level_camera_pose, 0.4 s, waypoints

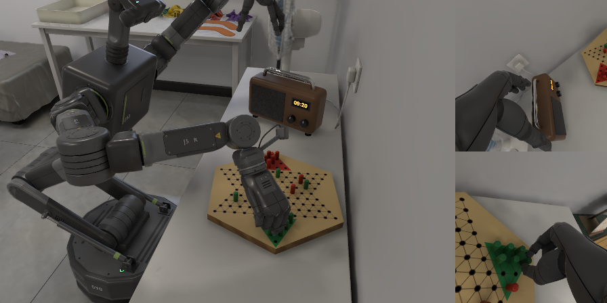R 95 578 540, 0 100 0, 54 0 -84, 4, tips 15 33 124, 16 59 126, 6 45 62, -10 43 55, -22 42 51. L 91 294 1053, 0 100 0, -96 0 29, 96, tips 15 12 123, 21 -106 124, 4 -106 125, -13 -107 122, -28 -104 102. Base. Camera 625, 0 57 82, 100 0 0
R524645385500600500554500416004t500500500i500500500m500500500r500500500l500500500 L523574513500600500404500529096t500500500i500500500m500500500r500500500l500500500 B500500500

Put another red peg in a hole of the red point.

R524641386500600500554500416009t500496500i499505500m500499506r500498506l501498504
